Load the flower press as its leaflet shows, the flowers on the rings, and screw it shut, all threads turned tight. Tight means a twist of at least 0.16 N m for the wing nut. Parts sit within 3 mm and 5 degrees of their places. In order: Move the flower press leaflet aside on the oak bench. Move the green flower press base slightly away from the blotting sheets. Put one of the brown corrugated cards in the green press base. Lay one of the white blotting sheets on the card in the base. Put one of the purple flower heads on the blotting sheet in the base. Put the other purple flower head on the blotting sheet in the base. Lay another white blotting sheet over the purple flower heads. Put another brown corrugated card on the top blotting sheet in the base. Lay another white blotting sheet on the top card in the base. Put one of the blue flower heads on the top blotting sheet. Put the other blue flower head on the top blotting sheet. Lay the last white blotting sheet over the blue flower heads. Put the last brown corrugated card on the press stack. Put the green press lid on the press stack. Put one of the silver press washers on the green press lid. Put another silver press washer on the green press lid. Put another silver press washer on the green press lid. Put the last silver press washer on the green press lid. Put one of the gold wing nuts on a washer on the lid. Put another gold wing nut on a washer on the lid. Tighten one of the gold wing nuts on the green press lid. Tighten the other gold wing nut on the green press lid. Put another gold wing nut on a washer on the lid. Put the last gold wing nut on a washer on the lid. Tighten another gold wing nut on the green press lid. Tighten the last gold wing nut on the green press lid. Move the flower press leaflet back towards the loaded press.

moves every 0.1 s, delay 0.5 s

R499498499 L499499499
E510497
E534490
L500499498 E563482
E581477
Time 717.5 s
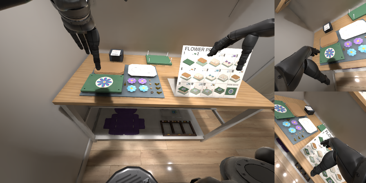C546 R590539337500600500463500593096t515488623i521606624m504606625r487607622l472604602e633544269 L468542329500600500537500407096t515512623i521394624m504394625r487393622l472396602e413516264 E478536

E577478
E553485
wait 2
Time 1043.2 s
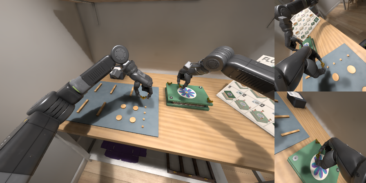C541 R566582361500600502478498598016t515526624i515569625m507545562r490543556l478542551e620548275 L510582337503600499401503517017t515476624i515432625m506456563r490458556l478459551e428565302 E500530

B517443500
B515446501
B513454501
B510465500
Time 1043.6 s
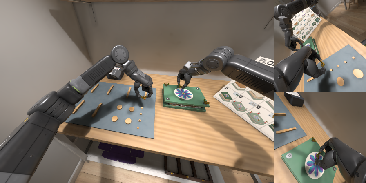C541 R567582361500600503478498598016t515526624i515569625m507545562r490543556l478542551e624548276 L510582337504600499402504517017t515476624i515432625m506456563r490458556l478459551e433565303 E500530

B506479499
hold
hold
hold
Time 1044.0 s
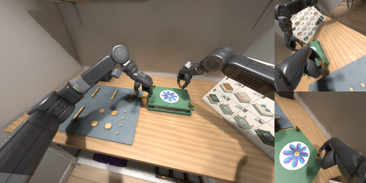C541 R566583361499600502478498598016t515526624i515569625m507545562r490543556l478542551e619548275 L510582337502600499401503517017t515476624i515432625m506456563r490458556l478459551e428565302 E500530

hold
hold
R502500500
hold
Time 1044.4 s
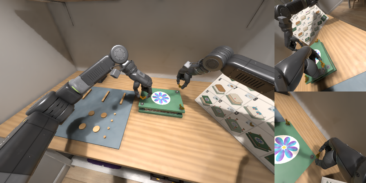C541 R565582361499600502478498598016t515526624i515569625m507545562r490543556l478542551e618548275 L509582336502600499401502517017t515476624i515432625m506456563r490458556l478459551e426565301 E500530

Lt500488497i502510498m500499499r500499499
hold
hold
hold
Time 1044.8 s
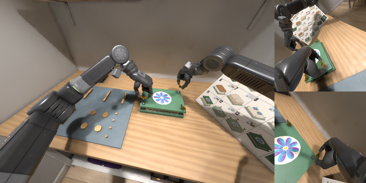C541 R566582361500600502478498598016t515526624i515569625m507545562r490543556l478542551e620548275 L510582337503600499401503517017t515476624i515432625m506456563r490458556l478459551e429565302 E500530

hold
hold
hold
hold
